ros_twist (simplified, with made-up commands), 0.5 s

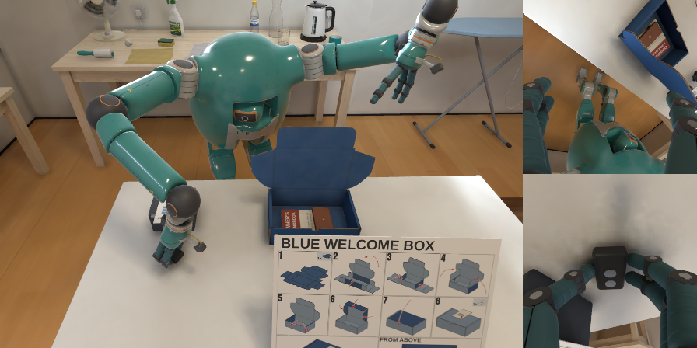R 536 -373 21, -24 -22 -95, 66 -75 1, 35, tips 0 -26 145, 12 27 147, -12 25 147. L 470 272 331, -3 -31 -95, 35 -89 28, 126, tips 0 75 146, 12 -74 146, -12 -74 146. Base. Camera 1108 -345 734, -71 28 -64, 35 94 1

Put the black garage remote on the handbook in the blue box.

right_twist: {linear: {x: 0.001, y: 0.000, z: 0.000}, angular: {x: 0.00, y: 0.00, z: 0.00}}
right_gripper: {position: 0.017}
right_thumb: {thumb_x: 0.000, thumb_y: 0.010, thumb_z: -0.003}
right_index: {index_x: 0.000, index_y: -0.013, index_z: -0.004}
right_middle: {middle_x: 0.000, middle_y: -0.012, middle_z: -0.003}
left_twist: {linear: {x: 0.000, y: 0.000, z: 0.000}, angular: {x: 0.00, y: 0.00, z: 0.00}}
left_gripper: {position: 0.126}
left_thumb: {thumb_x: 0.000, thumb_y: 0.000, thumb_z: 0.000}
left_index: {index_x: 0.000, index_y: 0.000, index_z: 0.000}
left_middle: {middle_x: 0.000, middle_y: 0.000, middle_z: 0.000}
cmd_vel: {linear: {x: 0.000, y: 0.000}, angular: {z: 0.000}}
